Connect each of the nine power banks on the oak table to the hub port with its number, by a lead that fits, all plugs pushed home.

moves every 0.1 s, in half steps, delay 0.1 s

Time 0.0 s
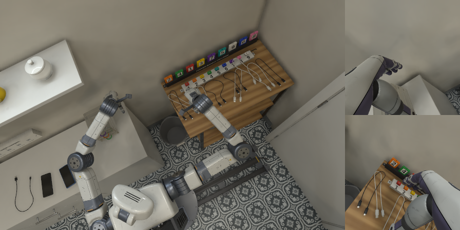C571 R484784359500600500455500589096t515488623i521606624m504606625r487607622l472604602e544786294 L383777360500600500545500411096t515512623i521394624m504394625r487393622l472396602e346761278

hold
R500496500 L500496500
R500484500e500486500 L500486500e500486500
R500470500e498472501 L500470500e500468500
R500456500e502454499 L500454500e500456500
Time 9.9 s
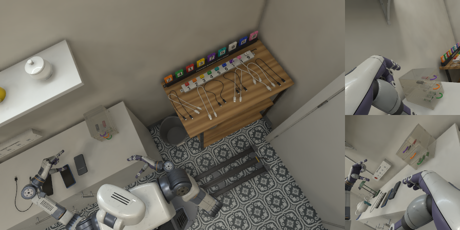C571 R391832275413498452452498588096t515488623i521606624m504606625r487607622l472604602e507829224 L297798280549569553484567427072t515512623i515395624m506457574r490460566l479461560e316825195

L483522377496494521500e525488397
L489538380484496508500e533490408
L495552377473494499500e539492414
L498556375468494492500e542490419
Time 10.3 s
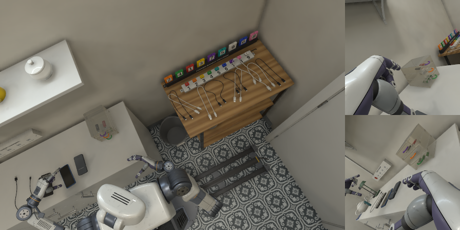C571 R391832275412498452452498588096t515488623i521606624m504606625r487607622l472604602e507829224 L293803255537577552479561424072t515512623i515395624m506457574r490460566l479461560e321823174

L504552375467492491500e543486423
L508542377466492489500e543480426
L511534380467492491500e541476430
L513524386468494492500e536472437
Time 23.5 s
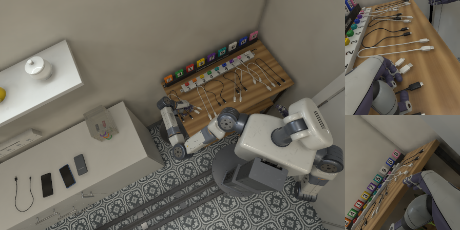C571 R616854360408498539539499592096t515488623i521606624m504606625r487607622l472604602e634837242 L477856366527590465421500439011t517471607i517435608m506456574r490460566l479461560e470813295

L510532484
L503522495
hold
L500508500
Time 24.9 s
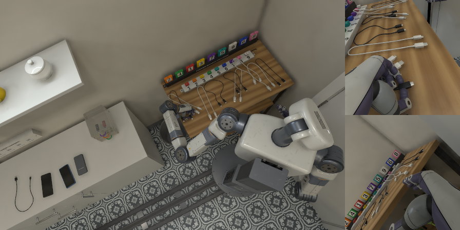C571 R617854360408498539539499592096t515488623i521606624m504606625r487607622l472604602e634837242 L479861362527590466421500439004t518467606i519441608m506456574r490460566l479461560e473814292

Lt500494498i501504498m500500497r500500497l501500497
Lt500493497i501506497
Lt500494498m500500497r500500497
Lt500494498i501507498m500500497r500500497l501500497
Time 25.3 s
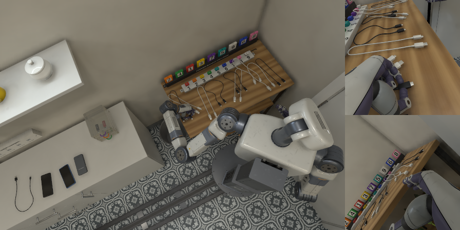C571 R617854360408498539539498592096t515488623i521606624m504606625r487607622l472604602e634837242 L479861362527590466421500439002t518466605i519442607m506456572r491460564l479461557e474814292

L498492501m500500497
L501468504503500503500m500500497r500500497
L509440521512500508500i501506497m500500497r499500497l500500498
L521420545525500518500t500497499i500504498m500500497l500500498
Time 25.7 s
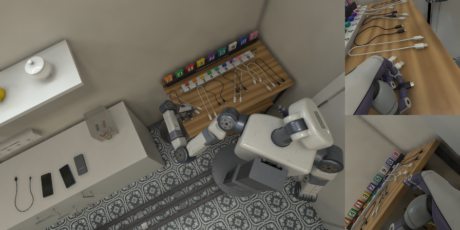C571 R616854360408498539539499592096t515488623i521606624m504606625r487607622l472604602e634837242 L479859362527590466421500439002t518466606i519442608m506456569r491460561l480461555e473814291

L534420570534500526500t500498499i500503498m500500497r499499498l500499498
L545434590538500528500m500499498l500499499
L552448605540500527500r500498499l500499500
L556458609540500527500t501497499i501504498l500499500
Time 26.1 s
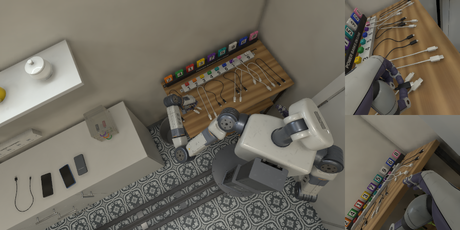C571 R617854360408498539539498592096t515488623i521606624m504606625r487607622l472604602e634837242 L485844375512598485421500439002t518466606i518442608m506456565r490460558l479460552e473814293

L558462613541500528500t501496498i501505497m500500499l500499499
L558464613541500528500t500495498r500499499
L560464614541500528500t500494498i501506497l500499499
L557464614541500528500t500493497i501507496m500500499r500499499
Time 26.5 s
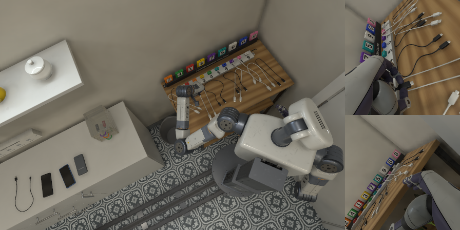C571 R616854360408498539539498592096t515488623i521606624m504606625r487607622l472604602e634837242 L495836398493599512420502440002t518466606i518442608m506455564r490458557l478459552e471818305

L558464615541500528500r500499499e502518591
L557466614541500528500e509516593
L560468614540500530500e514514597
L558468615541500531500e520512597
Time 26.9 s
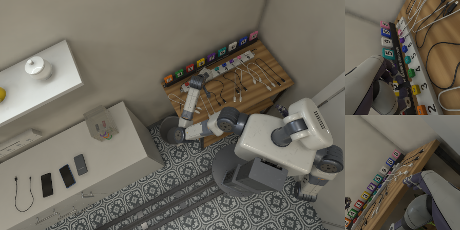C571 R616854360408498539539499592096t515488623i521606624m504606625r487607622l472604602e634837242 L504830419477591535420503440002t518466606i518442608m506455563r490457556l478458551e471821323

L556470617542500530500e532514596
L556470617541500528500e541516591
L545484615541500528500
L527506612544500531500
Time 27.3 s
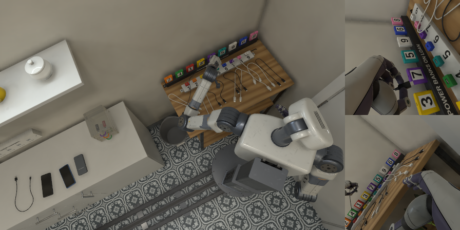C571 R616854360408498539539499592096t515488623i521606624m504606625r487607622l472604602e634837242 L516822445458569560420503441002t518466606i518442608m506455563r490457556l478458551e476823342

L507530595541500531500
L493542570533502525500
L487538541521502516500
L491526518
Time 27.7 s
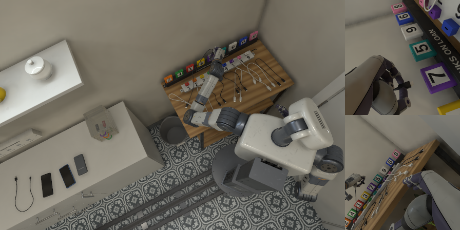C571 R616854360408498539539499592096t515488623i521606624m504606625r487607622l472604602e634837242 L519823465448541575419503441002t518465606i518442608m506455563r490457556l478458551e485827349

L497510503504500505500t500495498
L500504500501500502500t501497499i501504498
L500502500t501498499i501503498
Lm500500501r500500501
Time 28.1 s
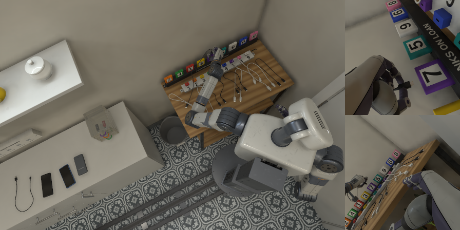C571 R616854360408498539539498592096t515488623i521606624m504606625r487607622l472604602e634837242 L518826467447536577419503442002t518466606i518442608m506455563r490457556l478458551e486829347

Lt500498499l501501501
Lm500500502
L500502500500502500500
L498506501497508500500
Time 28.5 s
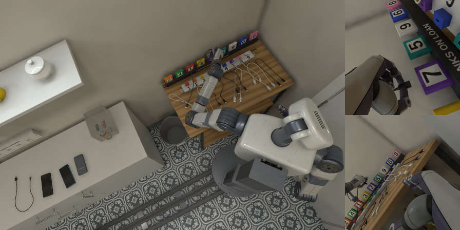C571 R616854360408498539539499592096t515488623i521606624m504606625r487607622l472604602e634837242 L518826467447536577419503442003t519466606i519442608m506455565r490457557l479459552e486829347

L497510503496514501500
L497512505496518501500
L498512504496516501500
L497508503497510500500
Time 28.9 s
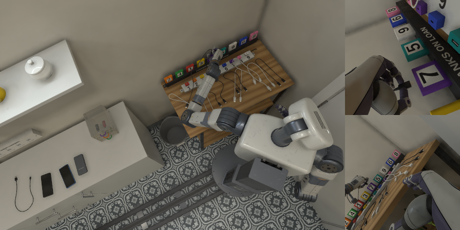C571 R616854360408498539539498592096t515488623i521606624m504606625r487607622l472604602e634837242 L518828468454537580414501450003t519466606i519442608m506455565r490457557l479459552e481825348

hold
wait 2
L501500502
L501502502
L501504502
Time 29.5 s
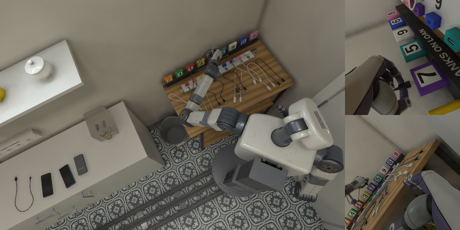C571 R616854360408498539539499592096t515488623i521606624m504606625r487607622l472604602e634837242 L518829468456538581412501452003t519466606i519442608m506455565r490457557l479459552e477822348

L500506500
L500506500
L500508500
hold
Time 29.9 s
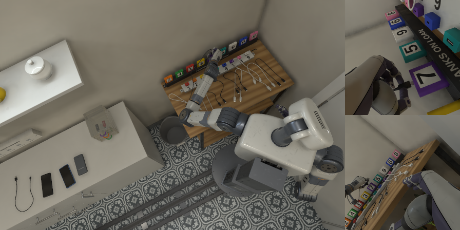C571 R616854360408498539539499592096t515488623i521606624m504606625r487607622l472604602e634837242 L518829468456538581412501452003t519466606i519442608m506455565r490457557l479459552e478822348

hold
Lt500497499i500504498
Lt500496499i500505498m500500499
Li501506497m500500498r499500499l500499499
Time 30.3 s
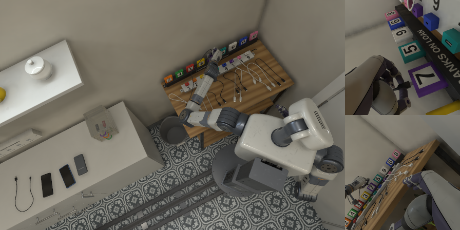C571 R616854360408498539539498592096t515488623i521606624m504606625r487607622l472604602e634837242 L518830468456538581412501452002t518466606i519442608m506455565r490457557l479459552e478822348

Lt501491497i502510495m500500499
Lt502486493i503514491
L500504500t502484492i503515490
L497508500i504517489m500500499
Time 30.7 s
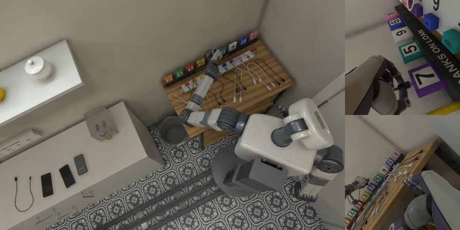C571 R616854360408498539539498592096t515488623i521606624m504606625r487607622l472604602e634837242 L518830468456538581412501452002t517465606i518442608m506455564r490457557l478458551e478822348

L497514500t503484492
L497516500r500499499
L497518500
L496522498498500501500
